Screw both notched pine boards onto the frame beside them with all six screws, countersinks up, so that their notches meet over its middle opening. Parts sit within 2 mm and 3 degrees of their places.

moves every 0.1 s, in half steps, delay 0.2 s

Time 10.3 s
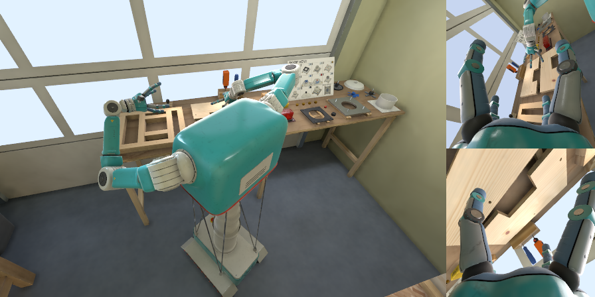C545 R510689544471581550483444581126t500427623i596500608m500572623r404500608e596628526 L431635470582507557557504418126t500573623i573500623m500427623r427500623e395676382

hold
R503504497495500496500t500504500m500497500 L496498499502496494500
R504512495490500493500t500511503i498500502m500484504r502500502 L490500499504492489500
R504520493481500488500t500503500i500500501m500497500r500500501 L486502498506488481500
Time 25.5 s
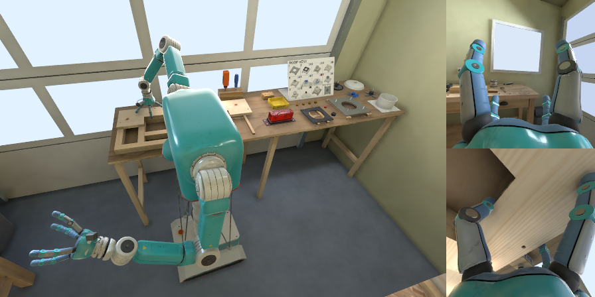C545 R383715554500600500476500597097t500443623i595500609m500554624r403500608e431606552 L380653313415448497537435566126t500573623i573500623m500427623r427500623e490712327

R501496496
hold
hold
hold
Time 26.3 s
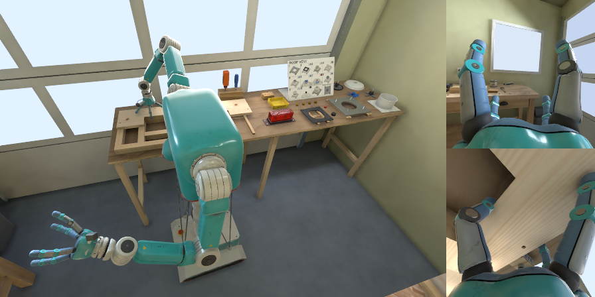C545 R383715553500600501476499597098t500443623i596500608m500554624r403500607e431606552 L380653313415448497537435566126t500573623i573500623m500427623r427500623e490712327

Rt500496500i500500499m500502500r501500501
Rt500492499i501500499m500507500
Rt500493500i499500500m500511500r502500501
Rt500496500i499500501m500508500
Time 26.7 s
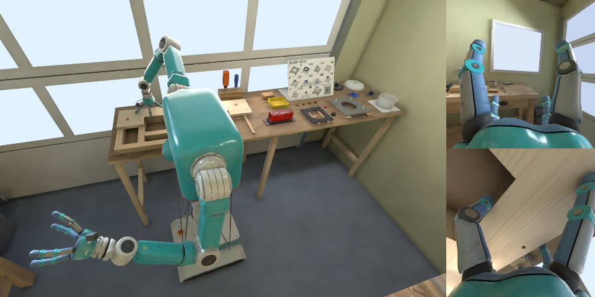C545 R383715553500600500476500597105t500439623i596500608m500558624r402500607e431606552 L380653313415448497537435566126t500573623i573500623m500427623r427500623e490712327

Rm500503499r502500502
Rt500501500
Rr502500502
Rr503500503
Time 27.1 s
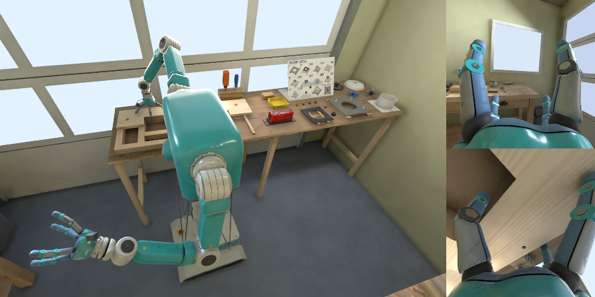C545 R383715553500600500476500597119t500433623i597500607m500566624r402500607e431606552 L380653313415448497537435566126t500573623i573500623m500427623r427500623e490713327

Ri498500502
Rr503500503
Rr504500503
R502496501t500493500m500507500
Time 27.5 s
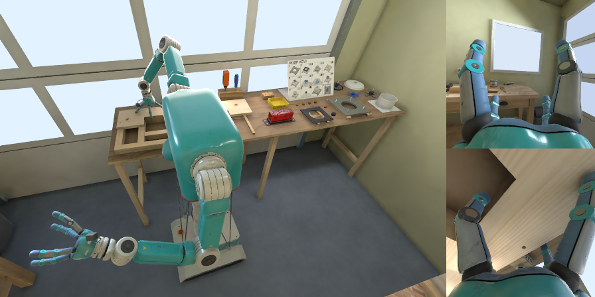C545 R383715553500600500476500597117t500434623i597500608m500565623r402500607e431606552 L380653313415448497537435566126t500573623i573500623m500427623r427500623e490712327

R502492501i498500502
R500482500m500506500r504500503
R500472500501500503500i500500501r504500504
R501460498505498506500i501500499r499500500
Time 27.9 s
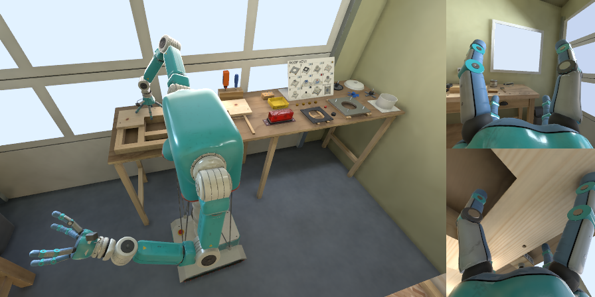C545 R384714553500600500476500597126t500428623i596500609m500572623r405500609e431606552 L380653313415448497537435566126t500573623i573500623m500427623r427500623e490713327

R502452492508496509500r498500498
R504446487511492512500e535462488
R507442479515488513500i502500498r499500499
R508442473514486510500r497500497
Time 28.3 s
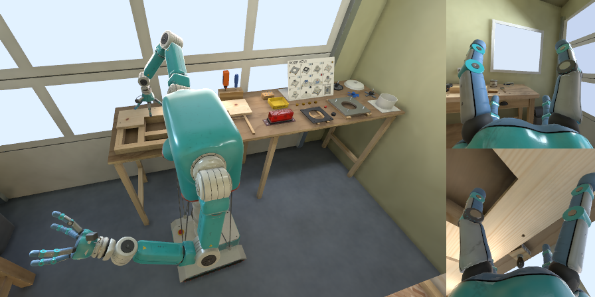C545 R384706552495600505474494596126t500427623i595500610m500573623r405500610e435600550 L380653313415448497537435566126t500573623i573500623m500427623r427500623e490712327

R509446469507482504500r497500497
R509456471501482498500r497500497
R507468477497484495500r497500497
R505480485497490497500
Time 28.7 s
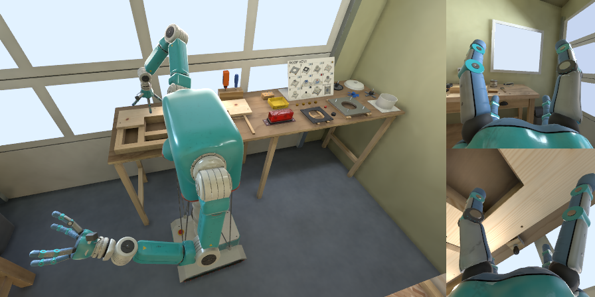C545 R385694546488599511463485592126t500427623i594500610m500573623r406500611e443591546 L380653313415448497537435566126t500573623i573500623m500427623r427500623e490712328

R502490492
hold
hold
hold
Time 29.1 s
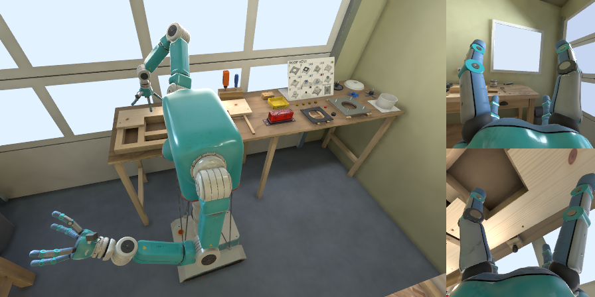C545 R386691543489599509457487590126t500427623i594500610m500573623r407500611e446589545 L380653313415448497537435566126t500573623i573500623m500427623r427500623e490712328

R500498500
hold
R499498502
R499498502
hold
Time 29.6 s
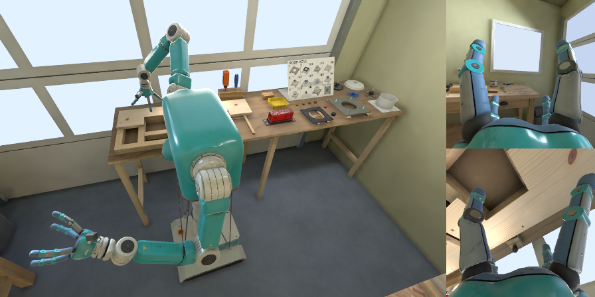C545 R386691544489599509458487590126t500427623i594500610m500573623r407500611e446589545 L380653313415448497537435566126t500573623i573500623m500427623r427500623e490712328

hold
B497500497
B488500489
B476501475
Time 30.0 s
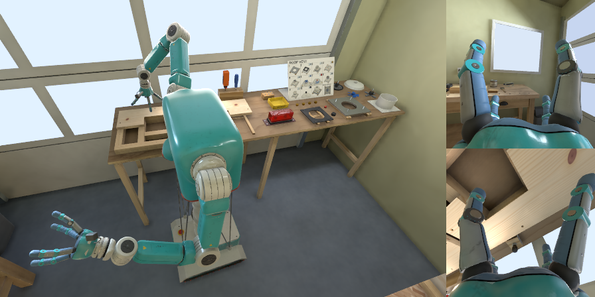C545 R386691544489599509458487590126t500427623i594500610m500573623r407500611e446589545 L380653313415448497537435566126t500573623i573500623m500427623r427500623e490712328

L511492505 B464501463
R510496503 B453500453
L501498503 B444500442
R504498501 B440500434
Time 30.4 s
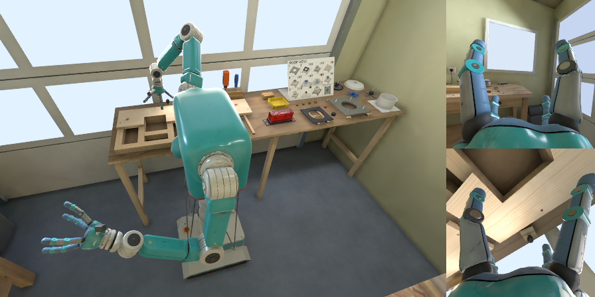C545 R407691553490599510464487593126t500427623i594500610m500573623r407500611e463589549 L385653323415448503542435564126t500573623i573500623m500427623r427500623e494712329

R504498501 B438500428
R502496501 L500498500 B438500424
B442500423
B449499427
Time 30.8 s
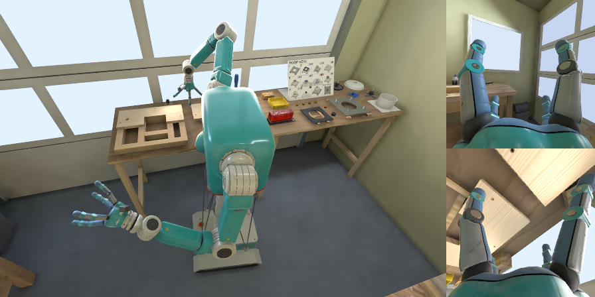C545 R454691568492599511478488597126t500427623i594500610m500573623r407500611e506589555 L398653344416448515551435557126t500573623i573500623m500427623r427500623e506713334

B457500435
B468500447
R496498499 L497498497 B481500461
R494500500501500498500
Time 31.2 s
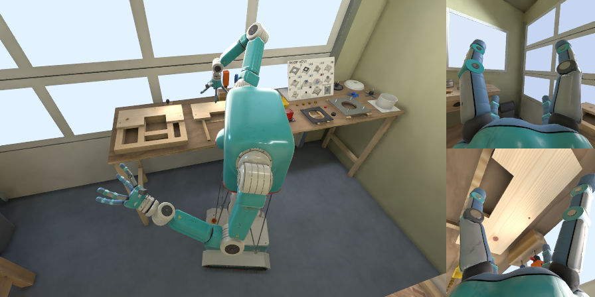C545 R496691576493599512492487599126t500427623i594500610m500573623r407500611e548589556 L408653363419448527558435549126t500573623i573500623m500427623r427500623e515713338

L494500498
R494498498
L503498497
hold
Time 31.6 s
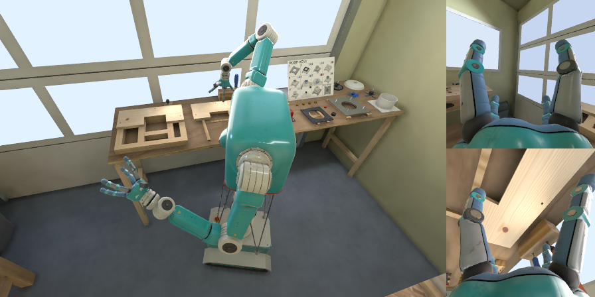C545 R506691579494599513497487599126t500427623i594500610m500573623r407500611e561589556 L407653370420448531560435546126t500573623i573500623m500427623r427500623e514712339

hold
hold
hold
hold
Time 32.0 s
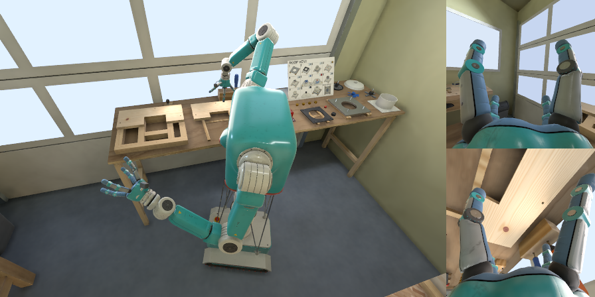C545 R506691579494599513497487599126t500427623i594500610m500573623r407500611e562589556 L407653370421448531561435546126t500573623i573500623m500427623r427500623e514712339

hold
R496510505504494501500 B500500500
R490522512506490502500
R488538517504484499500
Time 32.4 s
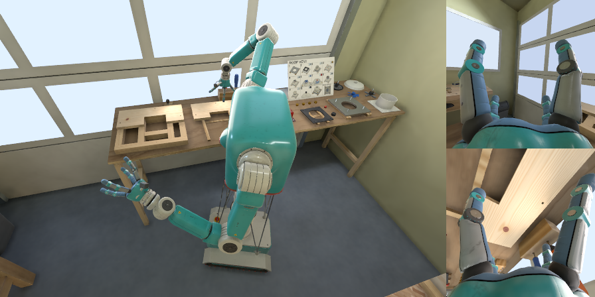C545 R506691579494599513497487599126t500427623i594500610m500573623r407500611e561589556 L408653370421448531561435546126t500573623i573500623m500427623r427500623e514712339

R485548521501482498500
R485556521489482495500
R488556519482486490500
R489552515482490490500
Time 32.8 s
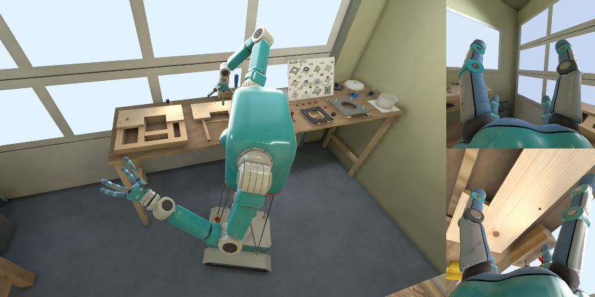C545 R503700583494599513485486598126t500427623i594500610m500573623r407500611e557595561 L407653370421448532561435546126t500573623i573500623m500427623r427500623e514712339

R493544510486492491500
R499530504
R501518503496498499500
R502508501
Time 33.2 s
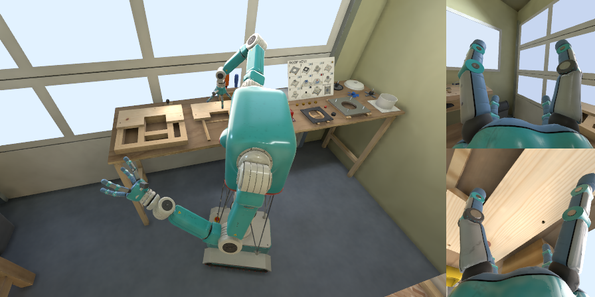C545 R501711585500600501477499597126t500427623i594500610m500573623r407500611e551606568 L407653370421448532561435546126t500573623i573500623m500427623r427500623e514712339

hold
hold
hold
Rt500494497i506500494m500506497r494500494
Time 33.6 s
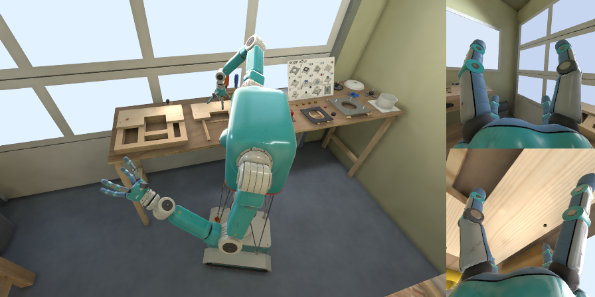C545 R501713585500600499477500597126t500427623i594500610m500573623r407500611e550608569 L407653370421448532561435546126t500573623i573500623m500427623r427500623e514712339

hold
hold
Rr494500494
hold
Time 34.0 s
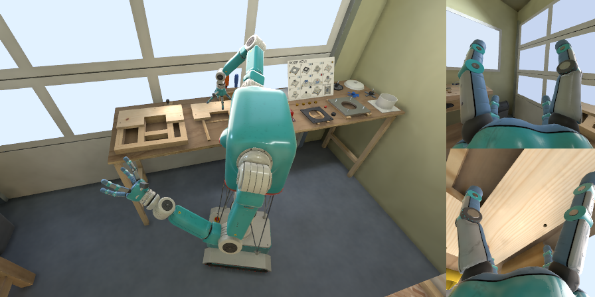C545 R501713585500600500477500597126t500422621i597500608m500577621r405500610e550608569 L407653370421448532561435546126t500573623i573500623m500427623r427500623e514712339

hold
hold
hold
hold
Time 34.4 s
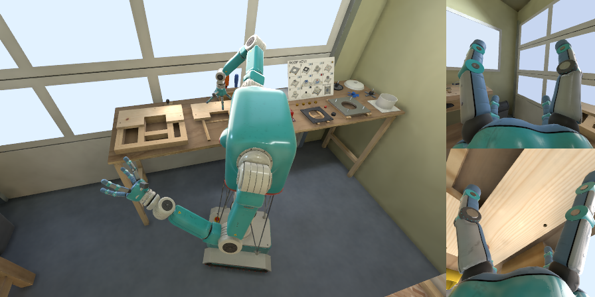C545 R501713585500600500477500597126t500421620i598500607m500578620r402500607e550608569 L407653370421448532561435546126t500573623i573500623m500427623r427500623e514712339

R501506498
R501516496
R501524496
R503524499
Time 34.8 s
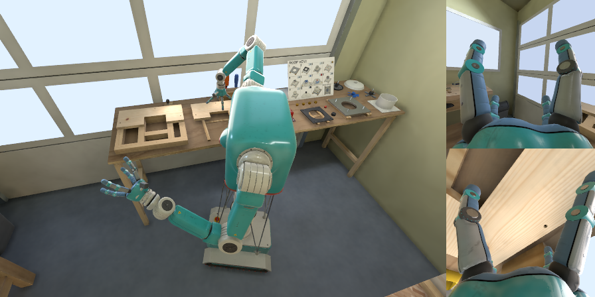C545 R501714585500600500477500597126t500421620i598500606m500578620r402500606e550608569 L407653370421448532561435546126t500573623i573500623m500427623r427500623e514712339

R502522501
R500518500
R500512500
R500506500
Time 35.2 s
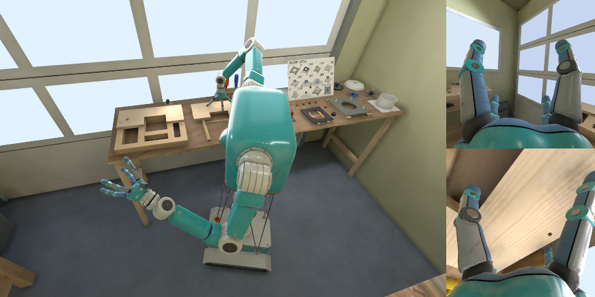C545 R501720585500600500477500597126t500421620i598500606m500578620r402500606e548611571 L407653370421448532561435546126t500573623i573500623m500427623r427500623e514712339

R502502501
hold
hold
hold
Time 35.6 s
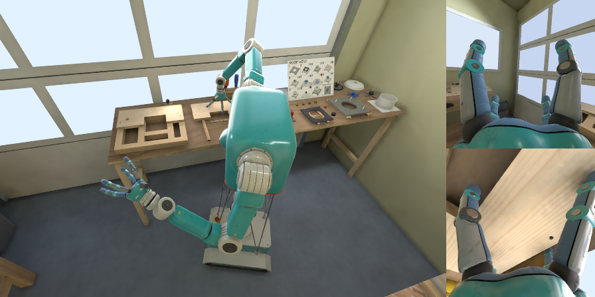C545 R501722585500600500477500597126t500421620i599500606m500578620r401500606e547613571 L407653370421448532561435546126t500573623i573500623m500427623r427500623e514712339

Rt500515503i497500502m500485503r503500503
Rt500515505m500488505
Rt500520506i496500504m500472507r505500505
Rt500529504i495500505m500455502r507500506
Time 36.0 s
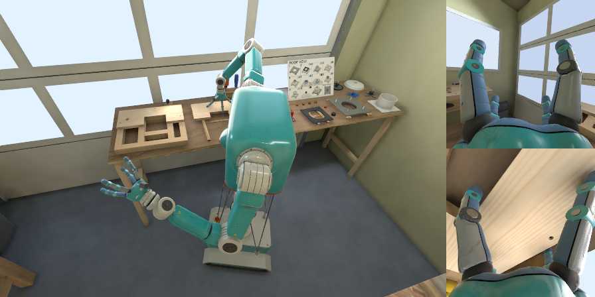C545 R501722585500600500477500597126t500428622i598500607m500572622r401500606e547613571 L407653370421448532561435546126t500573623i573500623m500427623r427500623e514712339

R500500500t500539502i493500506m500441496r507500506
Rt500539501i493500506
Rr505500504
hold
Ri493500506
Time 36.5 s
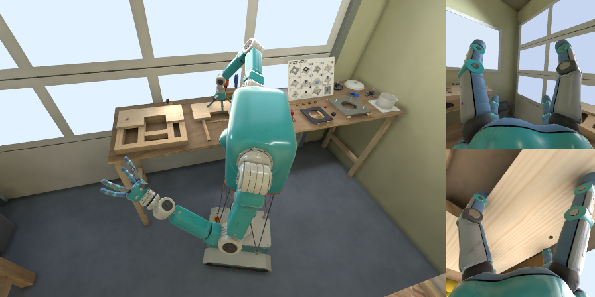C545 R501721585500600500477500597122t500432624i596500609m500568623r403500608e547613571 L408653370421448531561435546126t500573623i573500623m500427623r427500623e514712339

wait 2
R500496500
R500486500
R500468500
R500448500i493500506
R501436498
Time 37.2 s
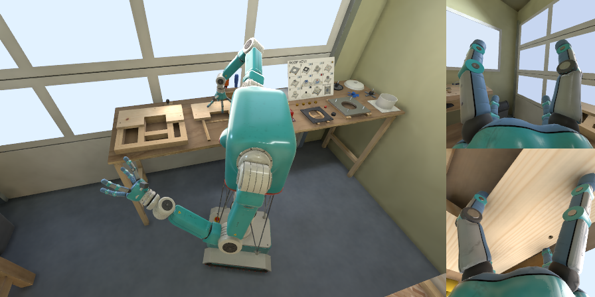C545 R501720585500600500477500597122t500432624i594500610m500568623r403500608e548612571 L407653370421448532561435546126t500573623i573500623m500427623r427500623e514713339

R501430498
R500436500
R500448500
R501468498
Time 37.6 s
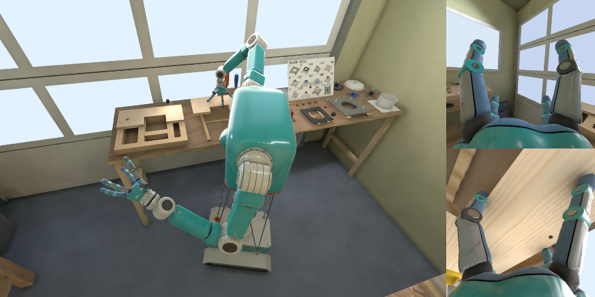C545 R501707585500600500477500597122t500432624i594500611m500568624r403500608e551605568 L407653370421448532561435546126t500573623i573500623m500427623r427500623e514712339

hold
hold
hold
R492494491500508500500
R483494482500518500500
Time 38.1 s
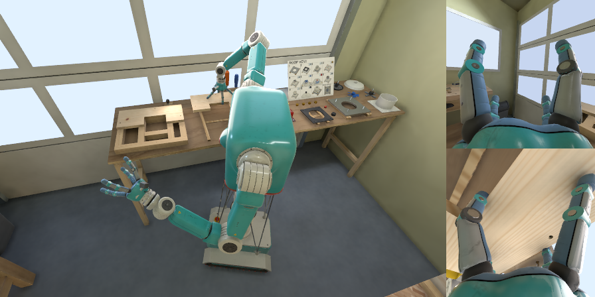C545 R501703585500600500477500597122t500432624i594500611m500568624r403500608e553601566 L407653370421448532561435546126t500573623i573500623m500427623r427500623e514712339

R472494470498528499500
R463494463498532499500
R459494462500536500500
R458494460500536500500
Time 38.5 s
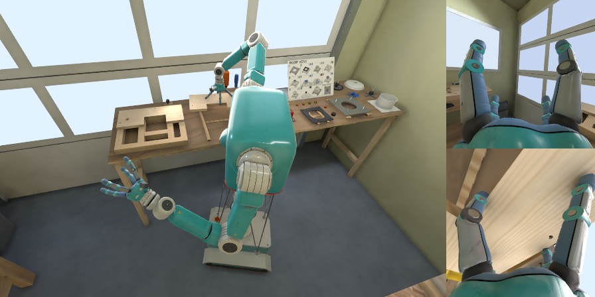C545 R497703581500600500489500599122t500432624i594500611m500568624r403500608e552603567 L407653370421448532561435546126t500573623i573500623m500427623r427500623e514712339

R458494460498536499500
R458494460497538501500
R458494460497538501500
R458494460498536499500
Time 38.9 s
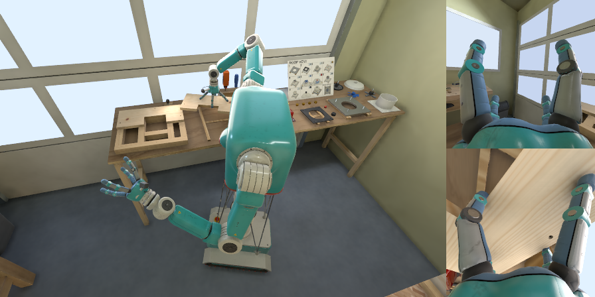C545 R488703573500600500516500599122t500432624i594500611m500568623r403500608e548608569 L407653370421448532561435546126t500573623i573500623m500427623r427500623e514712339

R460494460500536500500
R459494462499538502500
R458494460497538501500
R460494460498536499500
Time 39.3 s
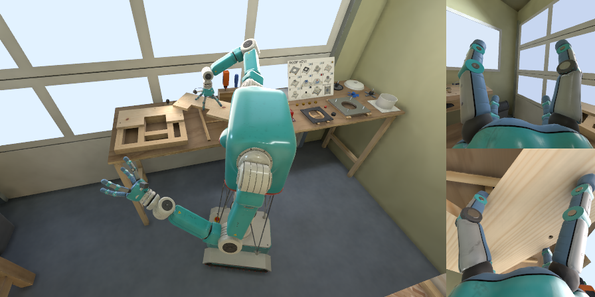C545 R479703565500600500543500591122t500432624i594500611m500568623r403500608e543615572 L407653370421448532561435546126t500573623i573500623m500427623r427500623e514712339

R460494460500536500500e461532505
R458494460499538502500e458530502
R458494460499538502500e458528500
R460494460497536501500
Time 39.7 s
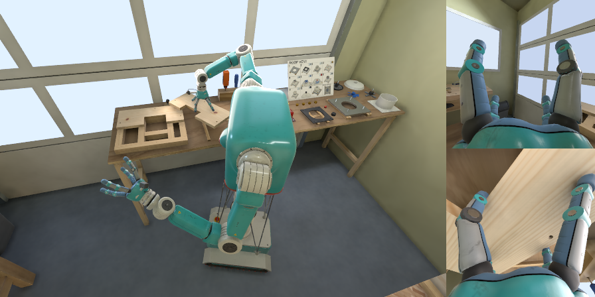C545 R470703556500600500566500575122t500432624i594500611m500568624r403500608e535623574 L407653370421448532561435546126t500573623i573500623m500427623r427500623e514712339

R460494460497536501500
R459494462500538500500
R457492462500538500500
R458492460499536502500
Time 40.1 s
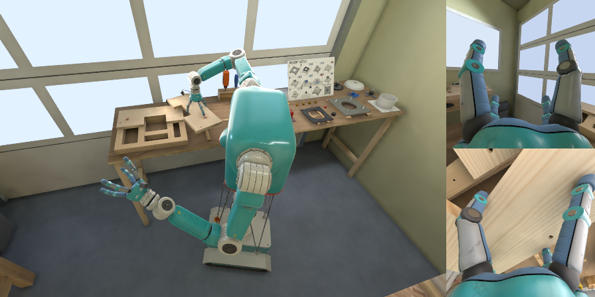C545 R460703548500600499584500554122t500432624i594500611m500568623r403500608e526629574 L407653370421448532561435546126t500573623i573500623m500427623r427500623e514713338

R460494460499536502500
R460494460499536502500
R460494460500536500500
R460494460500538500500
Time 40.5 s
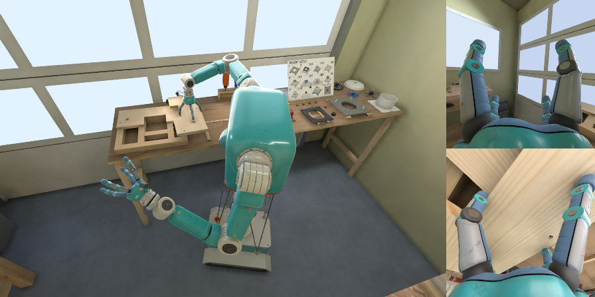C545 R451703539500600500596500528122t500432624i594500611m500568624r403500608e515636571 L407653370421448532561435546126t500573623i573500623m500427623r427500623e514713338

R459494462499538502500
R459492462499536502500
R460492460499536502500
R460494460499536502500
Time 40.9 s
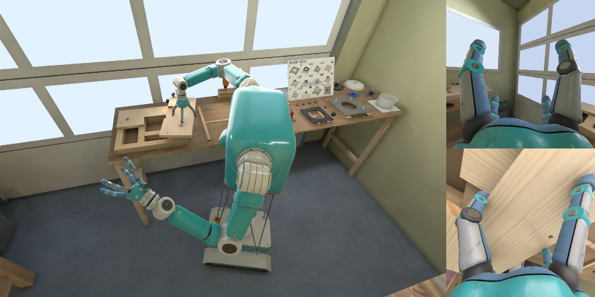C545 R442703531500600500600500500122t500432624i594500611m500568624r403500608e505641567 L407653370420448532561435546126t500573623i573500623m500427623r427500623e514713338

R460494460499536502500
R458492460499538502500
R459494462500536500500
R459494462500536500500
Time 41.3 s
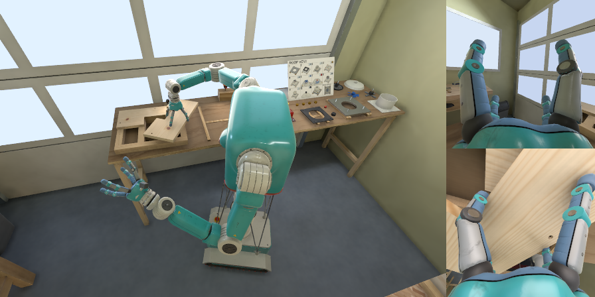C545 R432703522500600500596500472122t500432624i594500611m500568624r403500608e495644560 L407653370420448532561435546126t500573623i573500623m500427623r427500623e514713338

R460494460499536502500
R460492460499536502500
R460492460500538500500
R459492462499538502500
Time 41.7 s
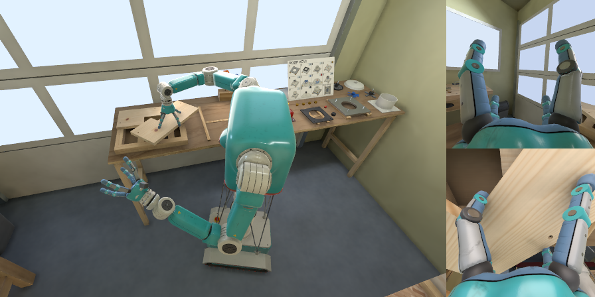C545 R423703514500600500585500447122t500432624i594500611m500568624r403500608e485647552 L407653370420448532561435546126t500573623i573500623m500427623r427500623e514713338

R460492460501536503500
R460492460502536501500
R458492460500536500500
R459494462499536502500
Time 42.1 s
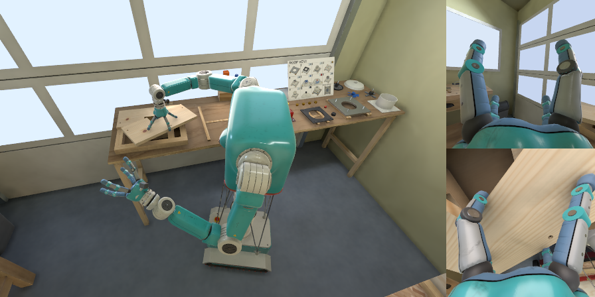C545 R414703505500600500566500425122t500432624i594500611m500568624r403500608e477648543 L407653370420448532561435546126t500573623i573500623m500427623r427500623e514713338

R459494462501536503500
R461494463502536501500
R466498467499532502500
R473506473499524502500
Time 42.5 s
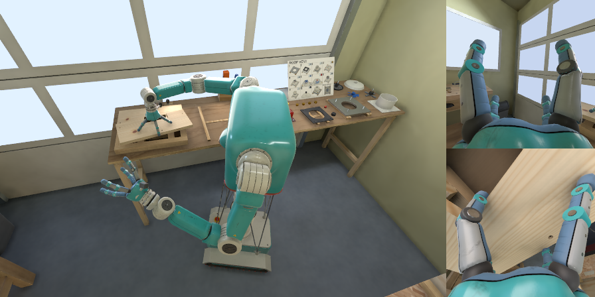C545 R404703497500600500543500410122t500432624i594500611m500568624r403500608e470648530 L407653370420448532561435546126t500573623i573500623m500427623r427500623e514713338

R484512483502516501500
R494514492
R499506497499502502500
R502498501499500502500
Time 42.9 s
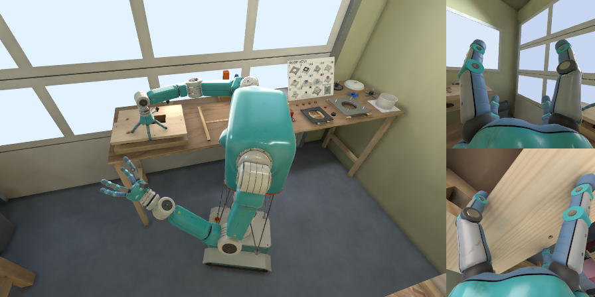C545 R398706491500600500524500403122t500432624i594500611m500568624r403500608e465649520 L407653370420448532561435546126t500573623i573500623m500427623r427500623e514713338

hold
hold
hold
hold
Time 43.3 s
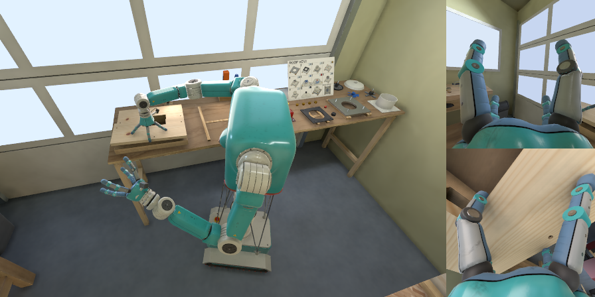C545 R398708491500600500524500403122t500432624i594500611m500568624r403500608e465650519 L407653370421448532561435546126t500573623i573500623m500427623r427500623e514713338

R504492499
R504490499
hold
hold
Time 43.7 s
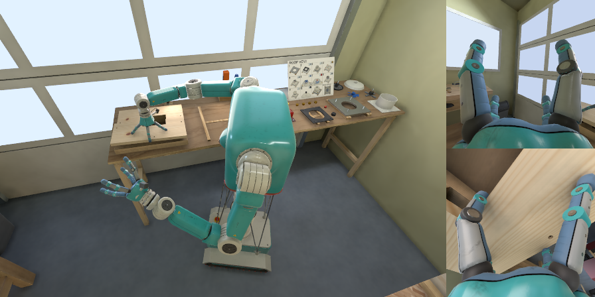C545 R398707491500600500524500403122t500432624i594500611m500568624r403500608e465650519 L407653370420448532561435546126t500573623i573500623m500427623r427500623e514713338

R503492499
hold
R503496499503500499500
R502504501505498497500
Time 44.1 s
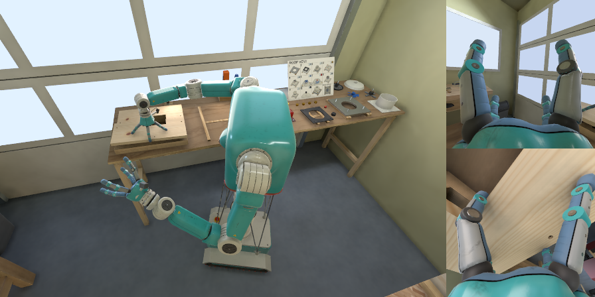C545 R398707491500600500524500403122t500432624i594500611m500568624r403500608e466650519 L407653370420448532561435546126t500573623i573500623m500427623r427500623e514713338

R503512499505498497500
R503518499
R503518499
R502510501
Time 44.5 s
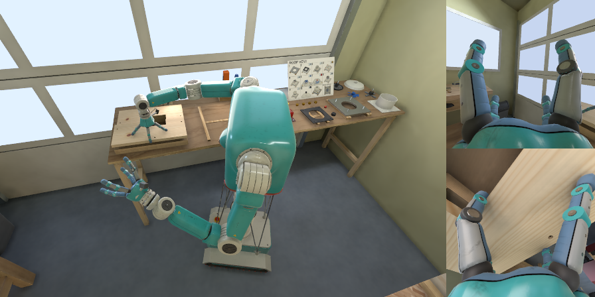C545 R398709491501600502525501403122t500432624i594500611m500568624r403500608e465650517 L407653370420448532561435546126t500573623i573500623m500427623r427500623e514713338

R502502501
R503496499
hold
hold
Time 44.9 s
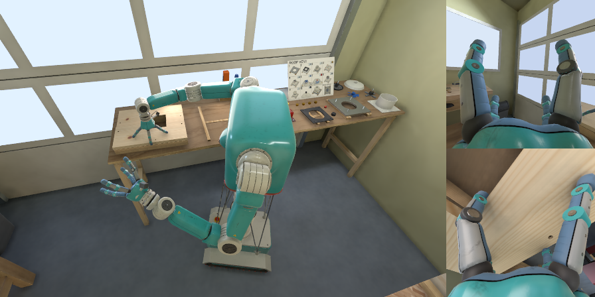C545 R398713491502600502525501403122t500432624i594500611m500568624r403500608e465652516 L407653370420448532561435546126t500573623i573500623m500427623r427500623e514713338

hold
R502492501
R501492503
R501494503
